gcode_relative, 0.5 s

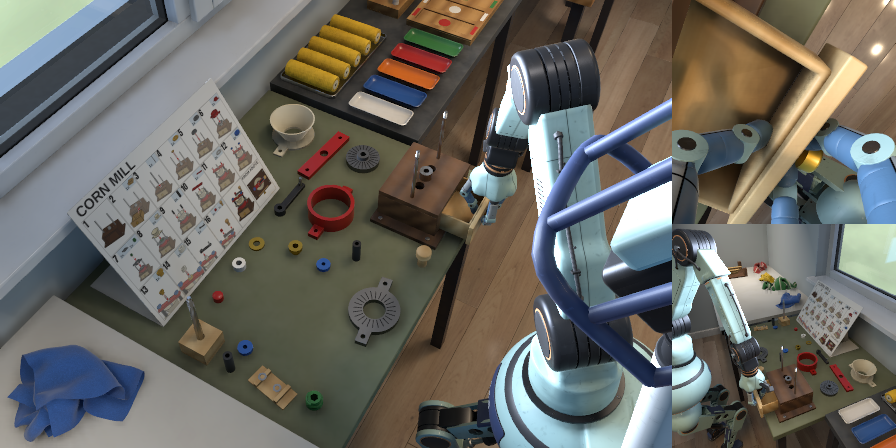R 64 -402 49, 2 -3 -100, -92 39 -3, 14, tips 0 -17 145, 12 8 145, -11 8 145. Base. Camera 277 570 1190, 7 -62 -78, -99 -11 0

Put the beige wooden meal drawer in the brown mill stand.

G91 G1 X6.4 Y-2.5 Z-1.6 A0.0 B0.0 C0.0 S10.8
M100 (thumb) 0.0 -5.3 5.0
M100 (index) 4.1 7.7 8.0
M100 (middle) -3.0 7.7 7.0
